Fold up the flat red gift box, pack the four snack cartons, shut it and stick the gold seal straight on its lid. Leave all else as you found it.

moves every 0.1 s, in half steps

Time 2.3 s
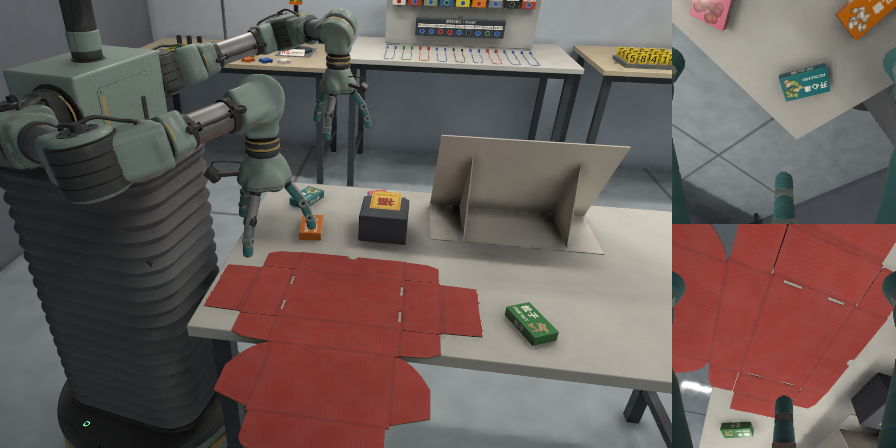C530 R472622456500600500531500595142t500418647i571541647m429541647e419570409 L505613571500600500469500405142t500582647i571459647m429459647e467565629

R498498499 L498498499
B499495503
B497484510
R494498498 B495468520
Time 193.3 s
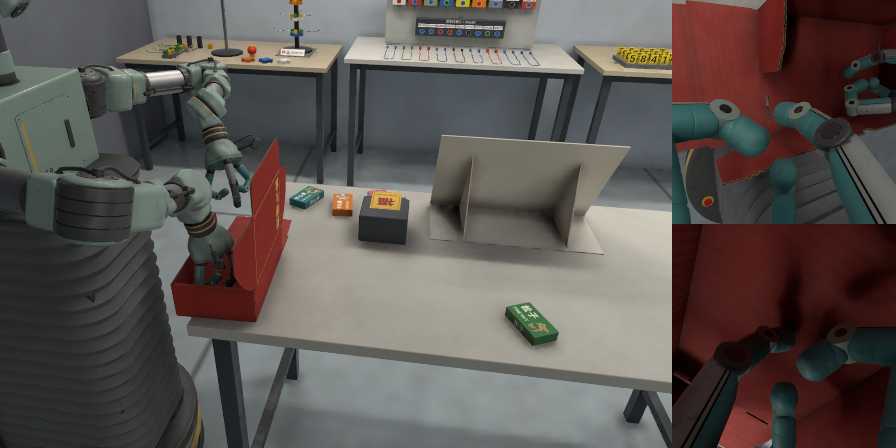C530 R446668474522597512403521513009t500501646i516509608m484509609e420585404 L445643521532580450533441426010t500500647i516490608m483490609e413595619

L440504603513580469500
L431518588508580466500
L423534570505578467500
L418550551500572468500
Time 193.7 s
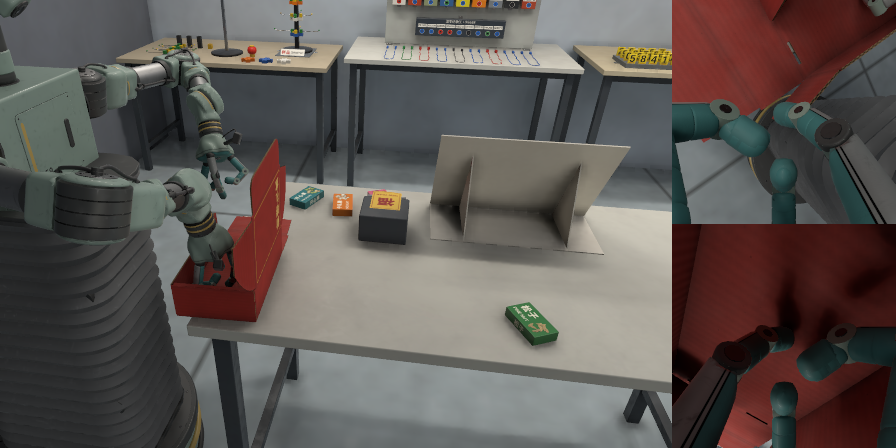C530 R445668474522597512403521513009t500500646i516509608m484509609e420585404 L432647538521578441480444420010t500500647i516490608m483490609e391592634

L422560532500564470500
L437568511499548476500
L456570490501532481500
L480562474501520487500
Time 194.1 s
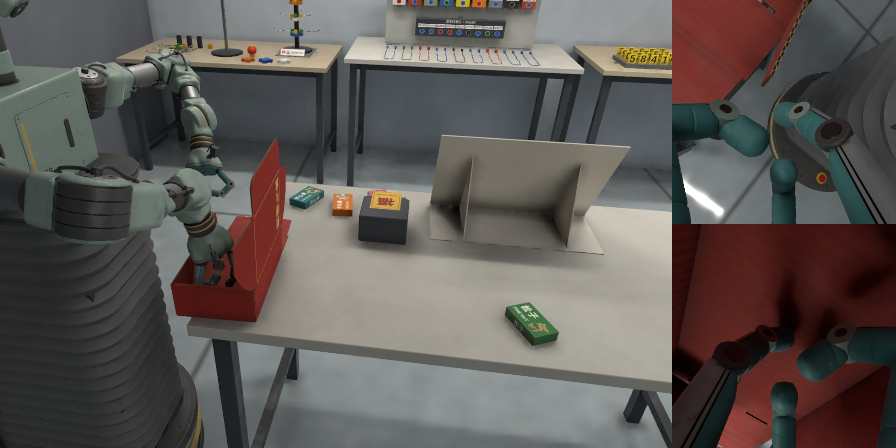C530 R445668474522597512403521513009t500500646i516509608m484509609e420585404 L422657540515575436454448428010t500500647i516490608m483490609e382593637

L499550465e549524481
L514534460502506496500
Rt500485507 L525520461
L530510469502500496500
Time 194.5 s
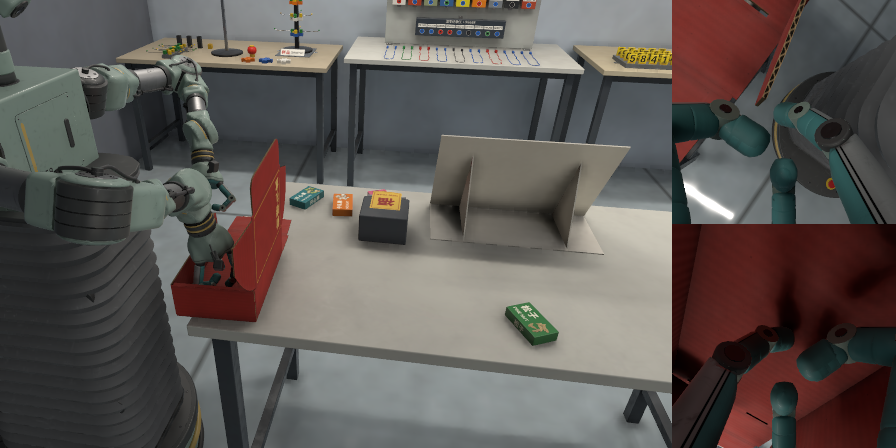C530 R445668474522597512403521513009t500500646i516509608m484509609e420585404 L423664533514575435448450431010t500500647i516490608m483490609e390597634

L536506482500498494500
L540502493500500489500
R496522498t500485507 L542500498500502485500
L545498497500506480500
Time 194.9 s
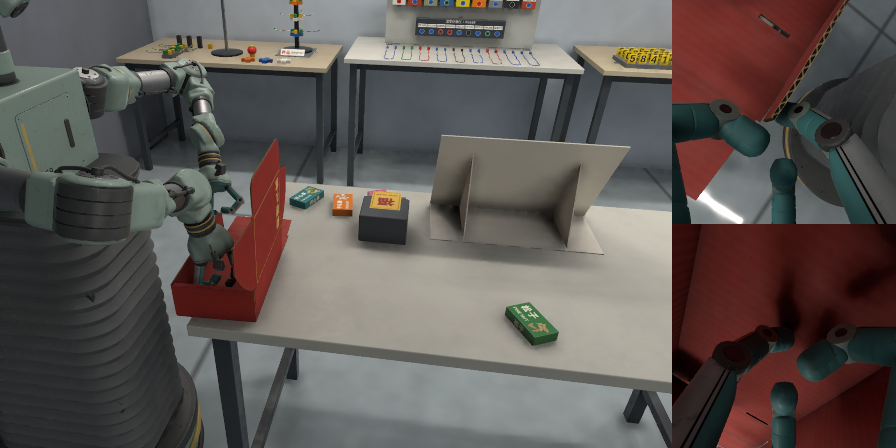C530 R445668474522597512403521513009t500500646i516509608m484509609e420585404 L430665532519574435445453431010t500500647i516490608m483490609e394599632

Rt500486507 L545496495501510477500
Rt500486508 L547494487507520473500
L548492479514532467500t500500499
L547488470521542465500
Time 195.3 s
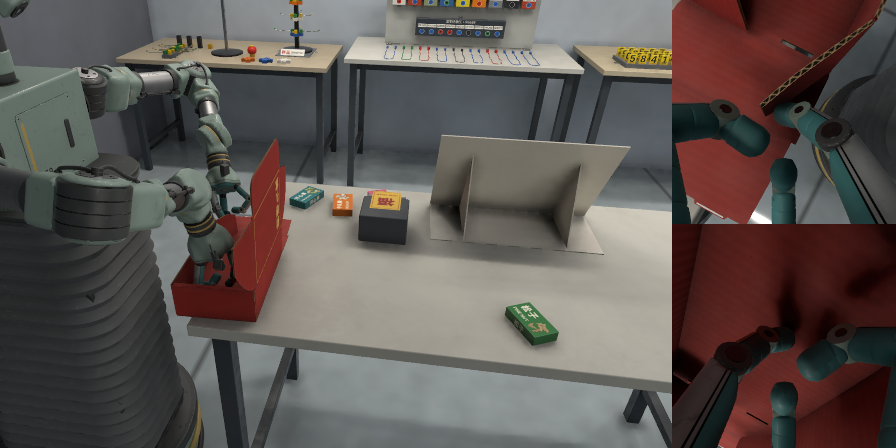C530 R446668474523597512403521513009t500501646i516509608m484509609e420585404 L438664530522573436429467438010t500500647i516490608m483490609e398599630

L547486465526548468500e571482460
L543480459537554479500e594464440
L536472454549552492500e619438411
Re503518503 L528468449558534511500e631428388
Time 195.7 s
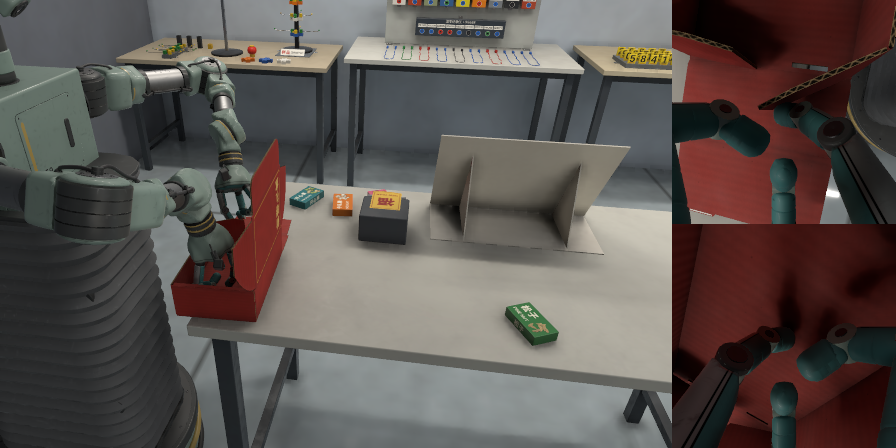C530 R446668474522597511403521513010t500501646i516509608m484509609e420585404 L445662524513584447411487457010t500500646i516490608m483490609e412594620

L520468448558508526500
Rt500484507 L511474448550476536500
L503480451538452538500
L497486455526434532500t500501501
